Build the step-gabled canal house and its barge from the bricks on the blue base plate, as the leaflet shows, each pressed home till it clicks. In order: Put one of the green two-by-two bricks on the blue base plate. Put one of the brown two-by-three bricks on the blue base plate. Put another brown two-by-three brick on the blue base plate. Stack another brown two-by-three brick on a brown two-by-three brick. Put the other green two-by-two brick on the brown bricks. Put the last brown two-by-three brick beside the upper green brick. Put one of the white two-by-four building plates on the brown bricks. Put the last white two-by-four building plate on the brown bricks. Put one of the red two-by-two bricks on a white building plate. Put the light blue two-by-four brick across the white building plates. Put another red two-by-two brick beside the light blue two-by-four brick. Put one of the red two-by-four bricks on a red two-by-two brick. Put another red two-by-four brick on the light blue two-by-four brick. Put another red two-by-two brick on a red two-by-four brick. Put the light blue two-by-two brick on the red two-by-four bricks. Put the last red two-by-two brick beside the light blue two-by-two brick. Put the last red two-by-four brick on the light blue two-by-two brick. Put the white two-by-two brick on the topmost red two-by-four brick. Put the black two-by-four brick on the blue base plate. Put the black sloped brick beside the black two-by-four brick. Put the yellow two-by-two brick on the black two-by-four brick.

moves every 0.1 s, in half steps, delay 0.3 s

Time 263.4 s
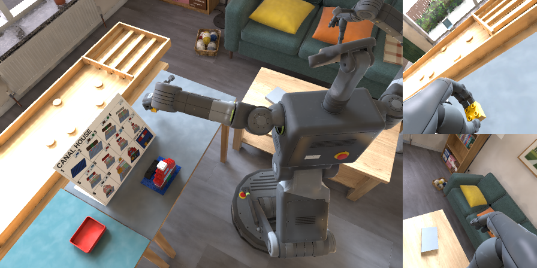C558 R640699498500600500494500600096t515488623i521606624m504606625r487607622l472604602e709687453 L430785469500600500593500464025t516472624i522431625m506432625r490460561l479461555e466686403

L505468464500520500500t503466485i499519494m499519492r500499498l500499498e520624406
L500468460498518502500i498518494m498518492e524588429
L503466464500520500500t503468487i497517495m498518493e526570445
L504470456500526500500t503469487r500499499l500499499e528558444
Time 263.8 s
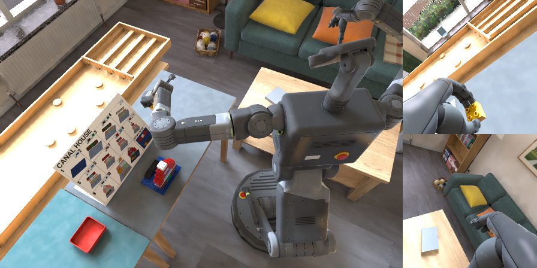C558 R640699498500600500494500600096t515488623i521606624m504606625r487607622l472604602e709687453 L431776464500600501589500454025t516472624i524432625m507432625r490460559l479461553e464705378

L508470434500540500500m499517493
L508470414498554500500t503469488r499499499l500499499
L509474408500560500500i499517495r499498499
L509482410500560500500
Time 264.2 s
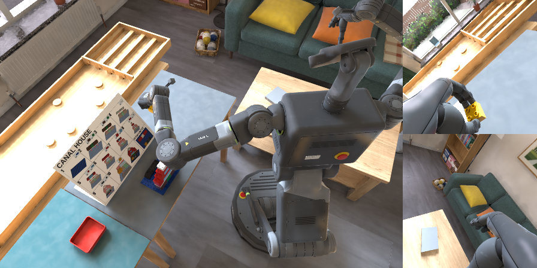C558 R640699498500600500494500600096t515488623i521606624m504606625r487607622l472604602e709687453 L431770455500600500579500439025t515472624i523431625m506432625r490459557l478459551e469721365

L508490414500560502500t503469488
L508496416500562502500e538530461
L510500417500562500500e534530473
L512504415498560498500t503470488i498515495
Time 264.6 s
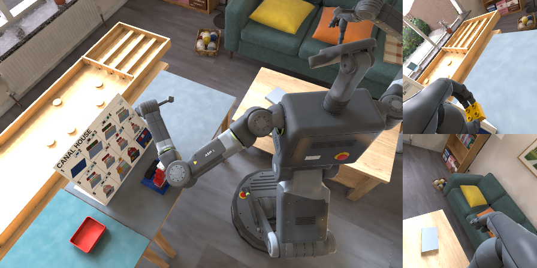C558 R640699497500600500494500600096t515488623i521606624m504606625r487607622l472604602e709687453 L433766436500600501548501412025t515472624i524432625m506432625r490457556l478458551e478728348

L511508413498562500500
L511514413498562500500
L511522409498560500500
L509536408498558500500e510514497
